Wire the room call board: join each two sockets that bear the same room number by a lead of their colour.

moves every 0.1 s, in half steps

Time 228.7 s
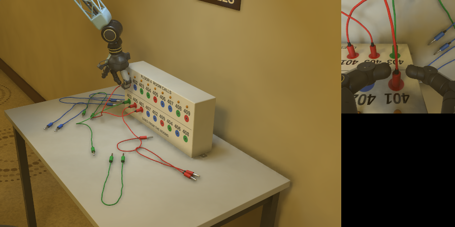C526 R438681700512598516442493581022t500477658i530625657m500522660r470625657e354527673

R498494498
R495486497
R488470491500502500500
R476456485
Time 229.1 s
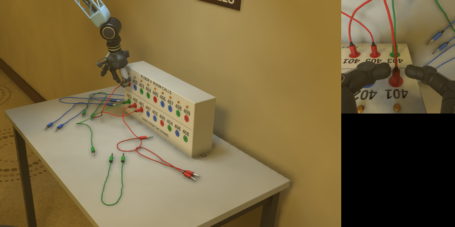C526 R436677698512598516443493582021t500477658i530625657m500521660r470625657e353525672

R459456481500506500500
R442470480502512498500
R430488491502520498500
R423500512502528498500e434478509
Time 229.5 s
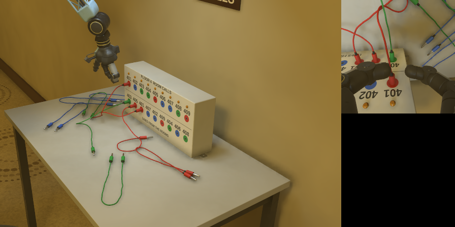C526 R425672696515597517451493587021t500477658i530625657m500521660r470625657e343517669

R424504536499534496500e429490522
R434506552499536496500
R444506560501536496500
R451514565501536496500
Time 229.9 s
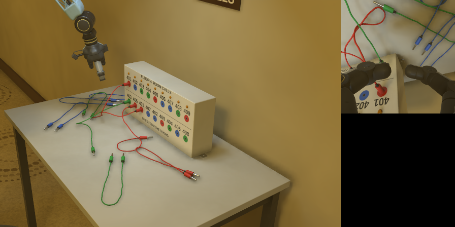C526 R412673706521597513474493596021t500477658i530625657m500521660r470625657e328517675

R457522571501536494500
R470542577499534494500
R483564580499532496500e441592590
R502584573499528496500e472604584
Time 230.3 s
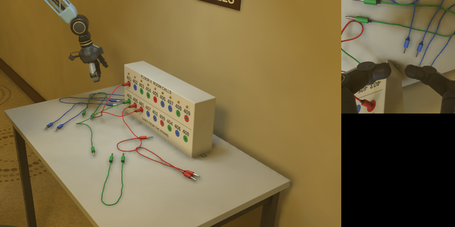C526 R407681719526596507494494600021t500477658i530625657m500521660r470625657e312531692

R516590562501522496500
R523584546502514498500
R522572534502510500500
R519550520
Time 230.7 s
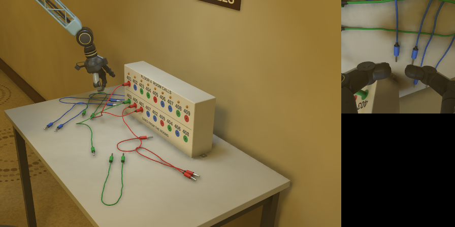C526 R411697730528596503507495600021t500477658i530625657m500521660r470625657e312550705

R513532511502502500500
R507512505
hold
hold
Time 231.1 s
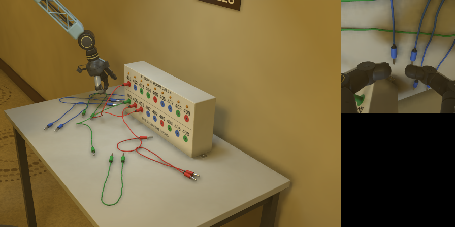C526 R412701731528596504508494600021t500477658i530625657m500521660r470625657e314554707

hold
R500508498
R502518498
R503538497500498498500
